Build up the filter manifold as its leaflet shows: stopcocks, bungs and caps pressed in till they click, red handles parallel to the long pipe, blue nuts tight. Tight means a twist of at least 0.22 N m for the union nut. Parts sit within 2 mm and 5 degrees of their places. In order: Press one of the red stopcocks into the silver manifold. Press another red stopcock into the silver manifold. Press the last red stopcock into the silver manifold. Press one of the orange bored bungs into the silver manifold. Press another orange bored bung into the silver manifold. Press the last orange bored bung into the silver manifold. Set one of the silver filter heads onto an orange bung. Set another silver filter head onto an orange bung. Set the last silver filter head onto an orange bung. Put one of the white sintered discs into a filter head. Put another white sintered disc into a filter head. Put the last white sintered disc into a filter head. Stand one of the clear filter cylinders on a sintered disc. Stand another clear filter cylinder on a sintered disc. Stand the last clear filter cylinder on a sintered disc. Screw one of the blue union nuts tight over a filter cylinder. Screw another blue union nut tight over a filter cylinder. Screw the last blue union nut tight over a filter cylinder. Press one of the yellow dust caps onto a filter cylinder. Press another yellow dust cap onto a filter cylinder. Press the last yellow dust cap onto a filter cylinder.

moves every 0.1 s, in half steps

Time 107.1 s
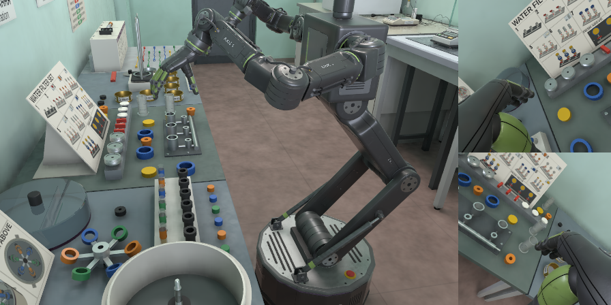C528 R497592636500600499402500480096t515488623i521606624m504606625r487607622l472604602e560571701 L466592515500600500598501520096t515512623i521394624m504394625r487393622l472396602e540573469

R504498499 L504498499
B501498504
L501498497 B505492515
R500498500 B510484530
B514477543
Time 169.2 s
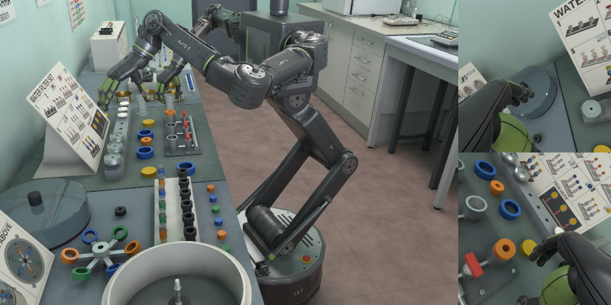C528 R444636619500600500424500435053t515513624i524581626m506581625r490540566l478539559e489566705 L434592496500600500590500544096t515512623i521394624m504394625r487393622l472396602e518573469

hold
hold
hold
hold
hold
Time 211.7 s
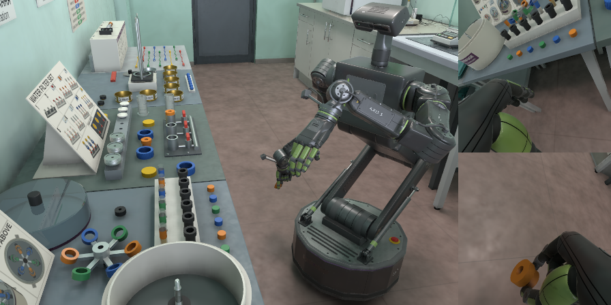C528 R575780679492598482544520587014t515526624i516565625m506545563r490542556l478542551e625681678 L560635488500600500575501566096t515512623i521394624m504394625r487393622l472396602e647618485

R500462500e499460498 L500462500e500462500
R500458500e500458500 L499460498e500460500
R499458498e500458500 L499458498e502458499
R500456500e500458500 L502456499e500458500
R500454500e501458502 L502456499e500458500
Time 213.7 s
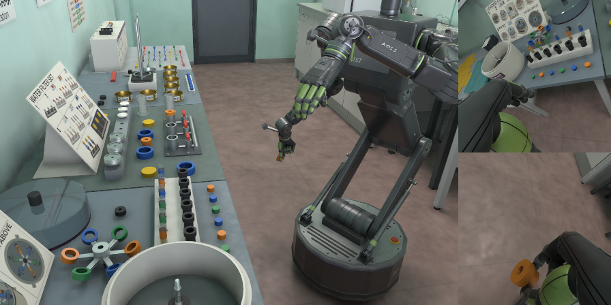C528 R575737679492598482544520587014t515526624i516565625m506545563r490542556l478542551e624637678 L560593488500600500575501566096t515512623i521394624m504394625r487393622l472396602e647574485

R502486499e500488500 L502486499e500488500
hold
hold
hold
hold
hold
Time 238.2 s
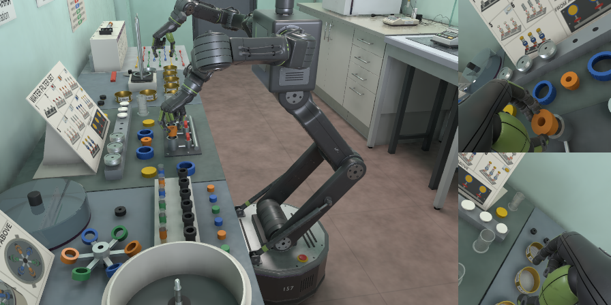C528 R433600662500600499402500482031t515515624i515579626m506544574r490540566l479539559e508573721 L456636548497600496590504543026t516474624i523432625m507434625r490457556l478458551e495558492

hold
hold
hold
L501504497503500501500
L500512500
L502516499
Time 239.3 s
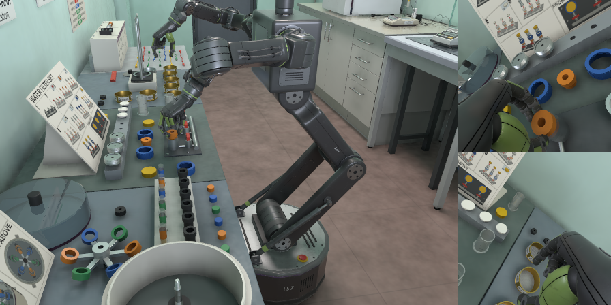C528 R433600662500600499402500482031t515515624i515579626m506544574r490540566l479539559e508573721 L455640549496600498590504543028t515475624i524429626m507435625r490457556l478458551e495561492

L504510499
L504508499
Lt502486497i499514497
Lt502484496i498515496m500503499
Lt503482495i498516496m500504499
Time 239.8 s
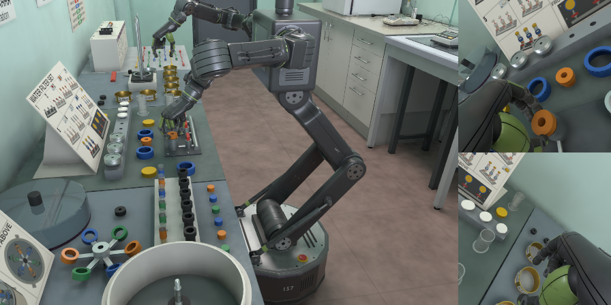C528 R433600662500600499402500482031t515515624i515579626m506544574r490540566l479539559e508573721 L456641549496600498590504543027t515474624i525429626m507435625r490457556l478458551e495563492

Lt502486497i498512497m500503499
Lt501496499i500504499m500501499
Lt500501500i500499500m500499500
Lt500504500i500497500m500496500
Lt500505500i500496500m500495500
Lt500509500i499493499m500488500r500502504l500501504
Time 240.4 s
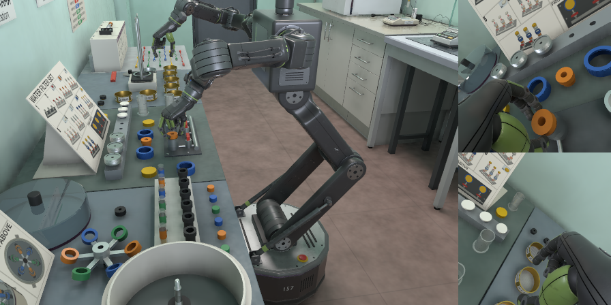C528 R434600662500600499402500482031t515515624i515579626m506544574r490540566l479539559e508573721 L456641549496600498590504543034t515478624i525425626m507432625r490457556l478458551e495563492

Lt500506500i499495499r500501504l500501503
Li499499500m500494501r500502507l501502506
Lr500501504l501501502
Lr500500503l501502503
L499496498r500500502l501501503
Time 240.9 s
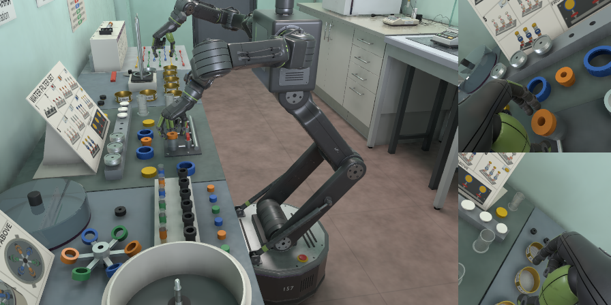C528 R433600662500600499402500482031t515515624i515579626m506544574r490540566l479539559e508573721 L456641549496600498590504543046t515484624i524422626m507422626r490459563l478461556e495563492

L498488501r500500502
L499478504502500499500r500500502
L499476504r500500502
L499478503499500498500l500499501
L499486503r500501501
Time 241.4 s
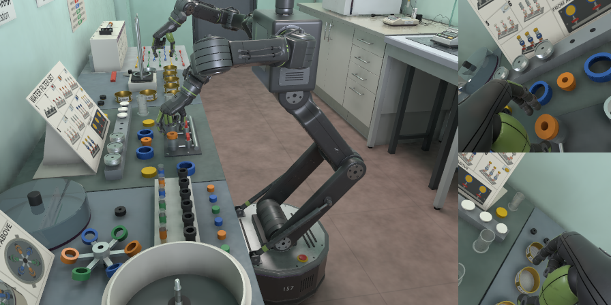C528 R433600662500600499402500482031t515515624i515579626m506544574r490540566l479539559e508573721 L455637550497600498590503543046t515484624i524423626m507422626r490459566l479461559e495560492

hold
hold
hold
Lt500489501i500512500m500512500
hold
Lt500489500i500513499m500513499
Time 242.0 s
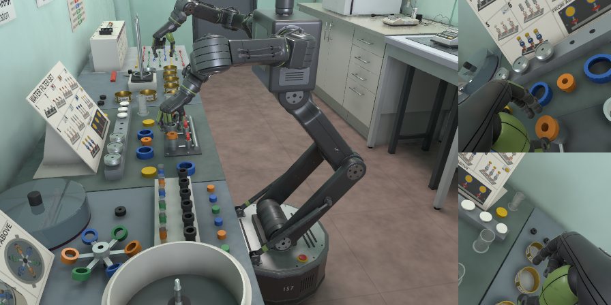C528 R433600662500600499402500482031t515515624i515579626m506544574r490540566l479539559e508573721 L455637550497600498590503543036t515479625i524428626m507428626r490460566l479461560e495560492

Lt500489500i500507500
Lt500495500i500505500m500505500
Lt500496500i500504500m500505500
Lt500496498m500502499
Lt501486495i499507497m499506497r500500498l500500498
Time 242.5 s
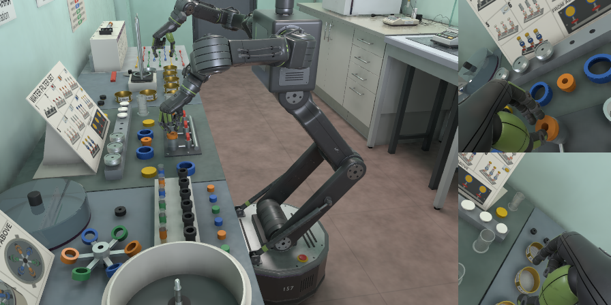C528 R433600662500600499402500482031t515515624i515579626m506544574r490540566l479539559e508573721 L455637550497600498590503543013t516468625i524440625m507440625r490460566l479461560e495560492

Lt500495498i499502499m500502499r500500499l500500499
Lt501489497i499505499m500506499r500499498l500500498
Lt501485494i499508498m500508497r500500497l501500497
Lt502481492i498510496m499509496r500500497
Lt499510504i501496502m500495503r500500502l500500502
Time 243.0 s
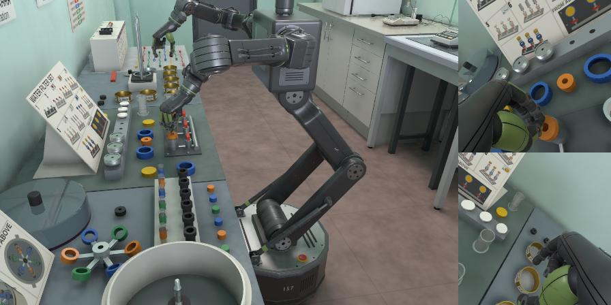C528 R433600662500600499402500482031t515515624i515579626m506544574r490540566l479539559e508573721 L455637550497600498590503543000t516454620i523446624m506447622r490460563l479461557e495560492

Lm500494503r500500502
Lr500500502
Li500498500r500500502
L504504499
L504516499t500501500r500500501
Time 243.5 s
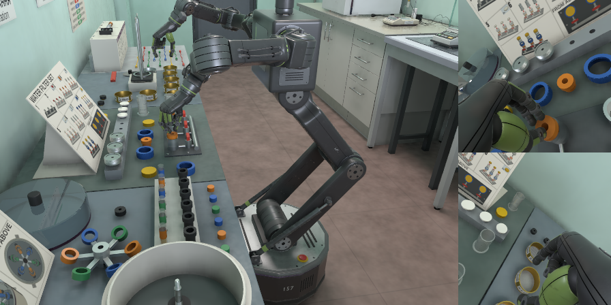C528 R433600662500600499402500482031t515515624i515579626m506544574r490540566l479539559e508573721 L455637550497600498590503543008t515465625i524441625m506442625r490460566l478461559e494560492

L501524497e495508504
L501524497
L503526497
L503526497
hold
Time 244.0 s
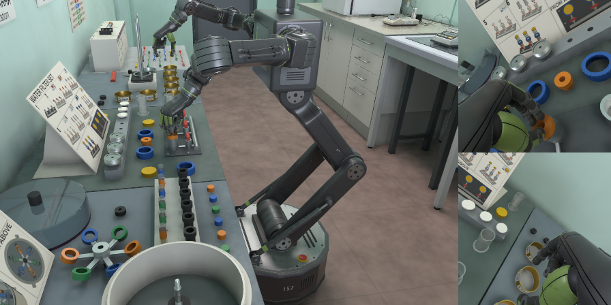C528 R434600662500600499402500482031t515515624i515579626m506544574r490540566l479539559e507573721 L455639550497600499590503543007t513464624i523441625m506442625r490460566l478461559e494561493

Lt502502501
Li501500500
L502514495t503516501i501486500m500487500
L502496495t504529500i501476499m500478500
L489478499500504500500t503534500i500471499m500479500
L468462507500510500500t500519499i499485499
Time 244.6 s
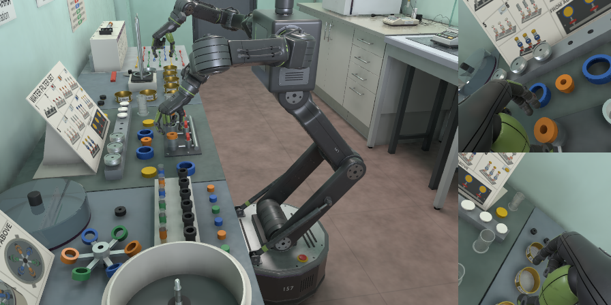C528 R433601661500600499402500482031t515515624i515579626m506544574r490540566l479539559e507573721 L454637550498600499591502542051t517487624i524420625m506423625r490460566l478461559e494560492

L450472513500516500500t498501500i499499500m500497500e496478508
L431494520500522500500t498494501i500505501e486492522
L424512520501524497500t499494501i500505501e483508523
L424516518501524497500e483514523
L439516514502520499500e486514520
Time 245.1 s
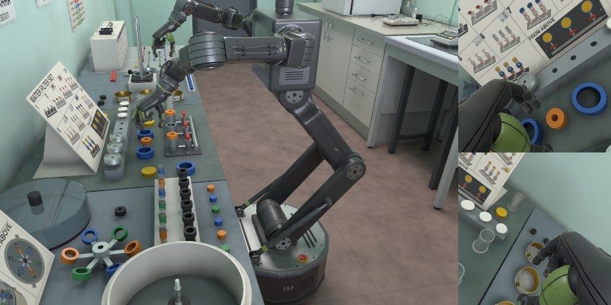C528 R433601662500600499402500482031t515515624i515579626m506544574r490540566l479539559e508572721 L433637556500600499598500522053t515487625i524420625m506420625r490460566l478461559e491559497

L465522510503512501500e490516514
L484516503501506502500
L497506499
L502500499
hold
hold
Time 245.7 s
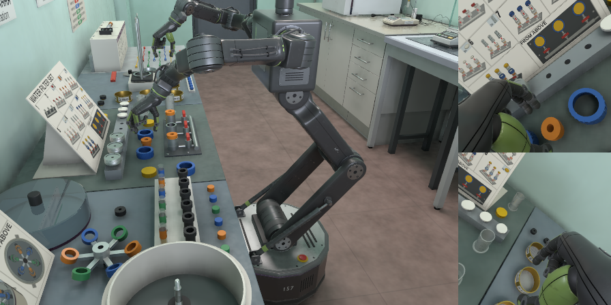C528 R434600662500600499402500482031t515515624i515579626m506544574r490540566l479539559e508573721 L430640557500600499598500518052t515487625i524420625m506420625r490460566l478461559e490561500

L502520499501500504500
L504542499500500506500
L504546499
L501538497
L501522497
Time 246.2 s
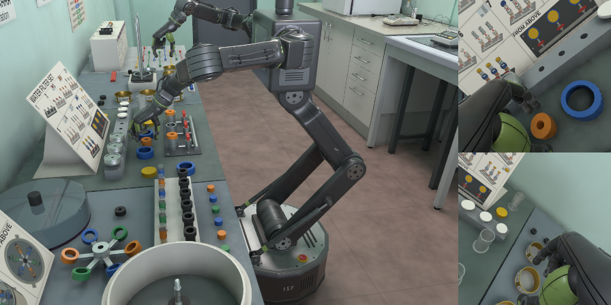C528 R433600662500600499402500482031t515515624i515579626m506544574r490540566l479539559e508573721 L430650557497600499598503518052t515487625i524420625m506420625r490460566l478461559e489568500

hold
L502498499
hold
Lt500496500i500505500m500505500
hold
Li500505500m500505500
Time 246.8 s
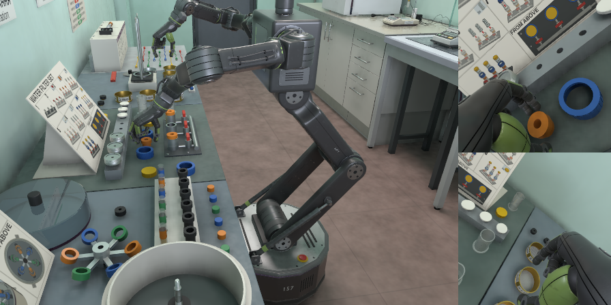C528 R433600662500600499402500482031t515515624i515579626m506544574r490540566l479539559e508573721 L430651557497600499598503518048t515485625i524422625m506422625r490460566l478461559e489569501

Lt500496500i500505500m500505500
Lt500496500i500505500m500505500
Lt500495500i500505500m500505500
Lt500495500i500505500m500505500
Lt500495500i500505500m500505500
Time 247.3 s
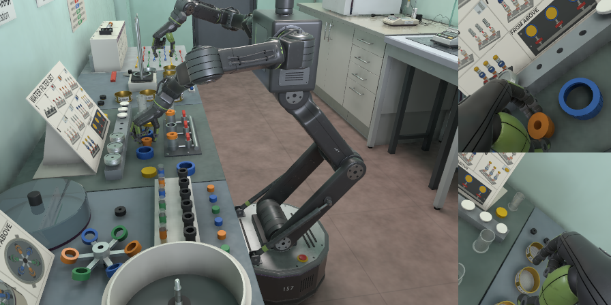C528 R433600662500600499402500482031t515515624i515579626m506544574r490540566l479539559e508573721 L430651557497600499598503518034t515479625i524430626m506430625r490460566l478461559e489569501

Lt500500499i500501500m500502500
Lt500492498i499503499m500503499r500500499
Lt501483496i499506498m500506497r500500497l501500498
Lt502477494i499510497m500508496
L504494499t502479495m500509497r500500497l501500497
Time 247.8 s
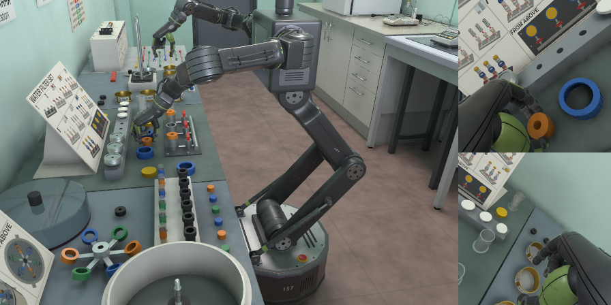C528 R433600662500600499402500482031t515515624i515579626m506544574r490540566l479539559e508573721 L430651557497600499598503518031t515477624i524431625m506432625r490460564l479461558e489569501

L504476499r500500497e499484498
Re500494500 L505456502l501500498e502468499
L519444519r500500497l500500498e499462504
Re500504500 L538444538
L554452551499500498500r500499497l500500498
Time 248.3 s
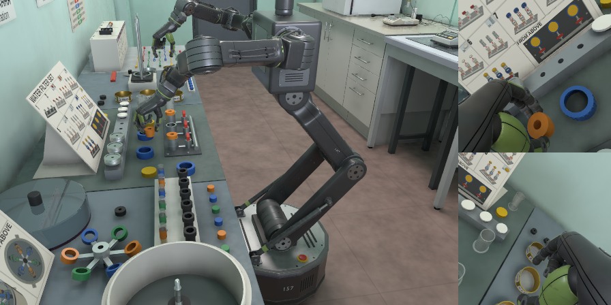C528 R434601662500600499402500482031t515515624i515579626m506544574r490540566l479539559e508573721 L434640561497600499598503518030t515477624i524432625m506432625r490460560l479460555e489561501

L560464558501500496500
L563474559r500499498l500499498
L557476555
L541492539499500498500
L524506521r500499499l500499499
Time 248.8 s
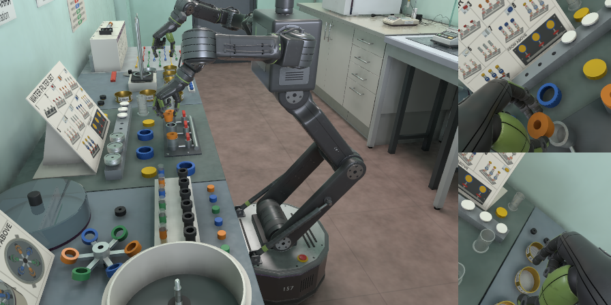C528 R433600662500600499402500482031t515515624i515579626m506544574r490540566l479539559e508572721 L448633575499600500598501518030t515477624i524432625m506432625r490459558l478460552e485558509

L511506509
hold
Lr499499499l500499499
hold
L502500499
L502508499501500504500
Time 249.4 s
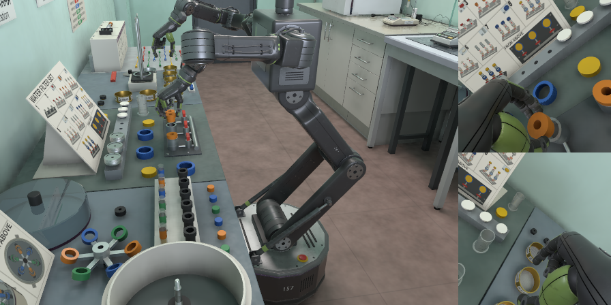C528 R433600662500600499402500482031t515515624i515579626m506544574r490540566l479539559e508572721 L450635577500600499598500518030t515477624i524432625m506432625r490458556l478458551e484559510

L504518501500500506500
L504522499e495510510
L502522499
L502514499501500502500
hold
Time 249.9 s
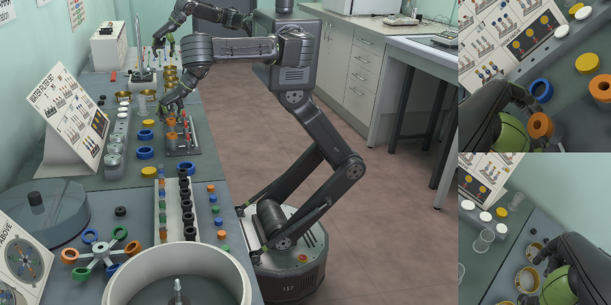C528 R433600662500600499402500482031t515515624i515579626m506544574r490540566l479539559e508572721 L450640577497600499598504518030t515477624i524432625m506432625r490458556l478458551e484562512

hold
hold
L504504499
L504510499
L502508499t503481495i498511497m499510496r500499500
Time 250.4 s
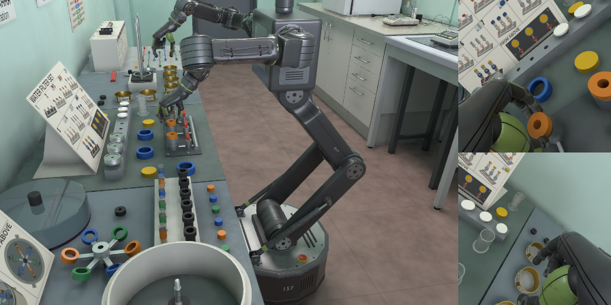C528 R433600662500600499402500482031t515515624i515579626m506544574r490540566l479539559e508572721 L450642577496600499598504518030t515477624i524431625m506431625r490458556l478458551e484563512

hold
hold
hold
Lt501490498i499505499m500505499
Lt499500500i501500500m501500500
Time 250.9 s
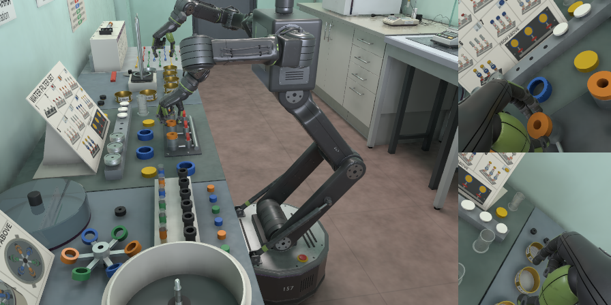C528 R433600662500600499402500482031t515515624i515579626m506544574r490540566l479539559e508572721 L450642577496600500598504518031t516477624i524431625m505432625r490457556l478458551e483564512

Lt500502500i500498500m500498500
Lt500504500i500496500m500496500
Lt500506500i499493500m500493500r500501502l500501501
Li500493500m500492500r500500504l501502504
Lt500503500i500496500m501495500r500501504l500501503
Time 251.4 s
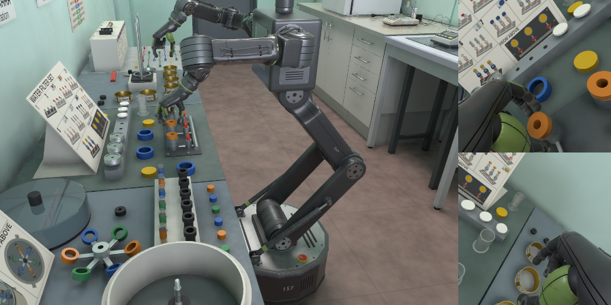C528 R434600662500600499402500482031t515515624i515579626m506544574r490540566l479539559e508572721 L450642577496600500598504518046t515484624i524423625m506423625r490458559l478459553e483564512

Lr500503504l501502505
Lr500502504l500500503
Lr500501505l500500503
L503492497l500500502
L503482497
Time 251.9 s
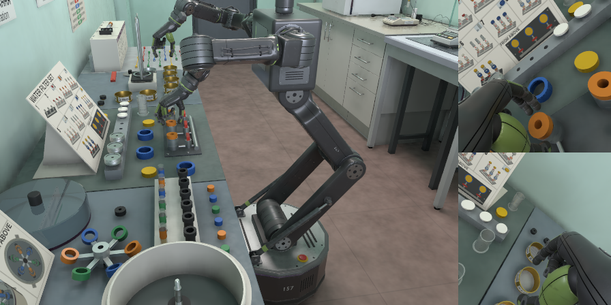C528 R433600662500600499402500482031t515515624i515579626m506544574r490540566l479539559e508572721 L450641577496600500598504518047t515484624i524423625m506422625r490460565l478460558e484563512

L504474499r500500501
L504474499499500498500l501500501
L501482497
L501490497
Ll500501501
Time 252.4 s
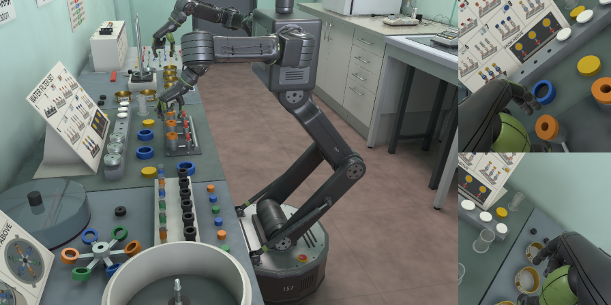C528 R433600662500600499402500482031t515515624i515579626m506544574r490540566l479539559e508572721 L450637577497600499598503518047t515484624i524423625m506422625r490460566l478461560e484561511

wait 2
Lt500488500i500512500m500512500
hold
Lt500489500i500512500m500512500
Lt500490500m500507500
Lt500492500i500505500m500505500
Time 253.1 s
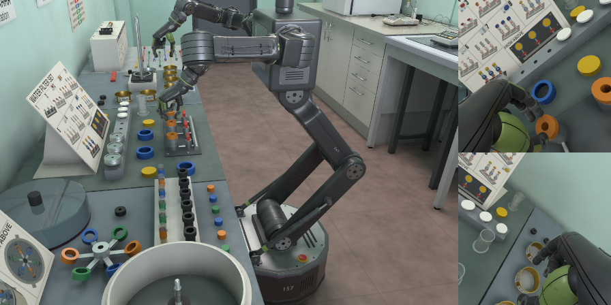C528 R433600662500600499402500482031t515515624i515579626m506544574r490540566l479539559e508572721 L450637577497600499598503518022t515472624i524435626m507435625r490460566l478461560e484561511

Lt500497500i500505500m500505500
Li500501500m500501500
Lt501492497i499505498m500505498r500500499l501500499
Lt500498500i500501500m500501500r500500501l501500500
Lt500493498i499505499m500504499r500500499l500500499
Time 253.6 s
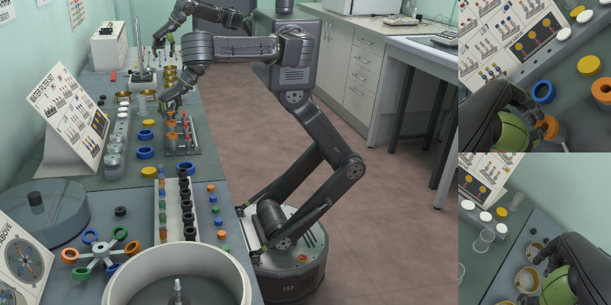C528 R433600662500600499402500482031t515515624i515579626m506544574r490540566l479539559e508572721 L450637577497600499598503518006t516463623i523442625m507442624r490460566l479461559e484561511

Lt501487496i499507498m499507498r500500497l500500498
Lt500503501i500499500m500499500r500500501l500499500
Lt499506502m500497501r500500501l500500501
hold
hold
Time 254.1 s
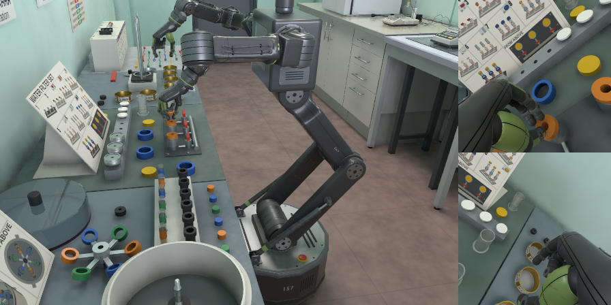C528 R433600662500600499402500482031t515515624i515579626m506544574r490540566l479539559e508572721 L450637577497600499598503518008t515464624i523441625m506442625r490460566l478461559e484561511

hold
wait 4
L502504499
L502516499
L502524499
L501524497e498512505
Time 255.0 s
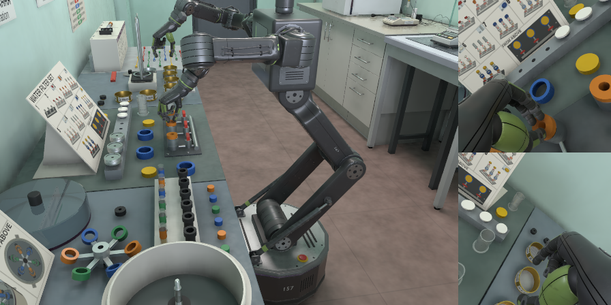C528 R434600662500600499402500482031t515515624i515579626m506544574r490540566l479539559e508572721 L450639577497600499598503518009t514465624i523441625m506441625r490460566l478461560e484562511

L503526497e498510505
Re500498500 Lt502500501
Lt502499500m500501500
Lt503494499i500503499m500503499r500500498l501499498
Lt502502501i500500501m500500501r500500501l501500500
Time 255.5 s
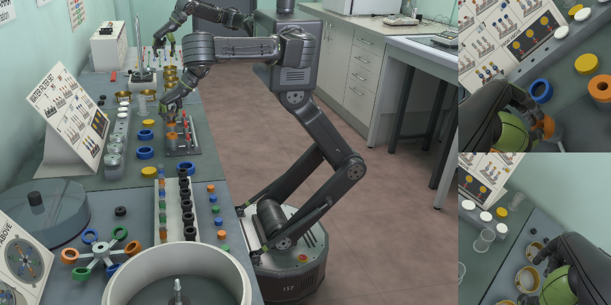C528 R434600662500600499402500482031t515515624i515579626m506544574r490540566l479539559e507572721 L450639578497600500598503518007t513464623i523441625m506442625r490460565l478461559e484562511

L500512494t503516501i500486500m500486500r500500501
L498488494t504533500i500473500m500474500r500500501
L492468482t504540499i500468499m500471500
L481454456t501522499i500481499m500483500
L470462432t498503500i500495500m500494500
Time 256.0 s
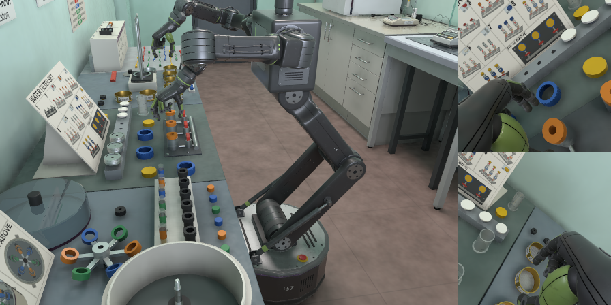C528 R433601662500600499402500482031t515515624i515579626m506544574r490540566l479539559e507572721 L447634573497600499598503518071t517499623i523412624m506414625r490460566l479461560e486558507

L463478416t499494501i500503501e536478439
L458490409t499494501m500501500
L454494408502500499500
L456496409
L456494407e534496459
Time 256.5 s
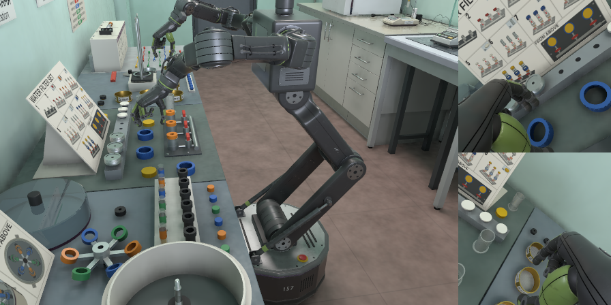C528 R433600662500600499402500482031t515515624i515579626m506544574r490540566l479539559e508572721 L435631549498600500598502518062t515492625i523415625m506414625r490460566l479461560e497556490

L456492409500500500500
L456492409
L458494409500500500500
L456494409
L456494409500500500500e511500490
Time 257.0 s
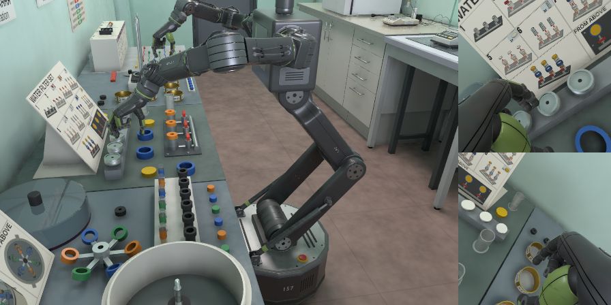C528 R433600662500600499402500482031t515515624i515579626m506544574r490540566l479539559e508572721 L423630523499600500598501518062t515492625i523415625m506414625r490460566l479461560e504556482

L457494413
L465498429500500500500
L479510452
L491512474
hold
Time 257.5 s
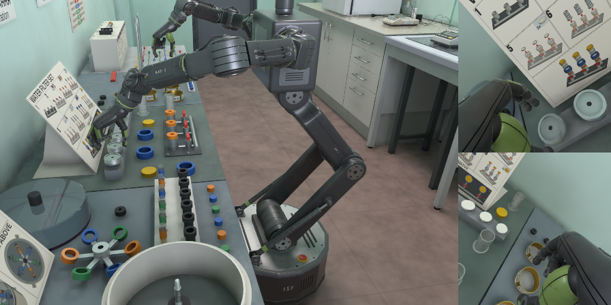C528 R433600661500600499402500482031t515515624i515579626m506544574r490540566l479539559e508572721 L415631507500600500598500517062t515492625i523415625m506414625r490460566l479461560e505558481

hold
hold
hold
L500522500
L498544501
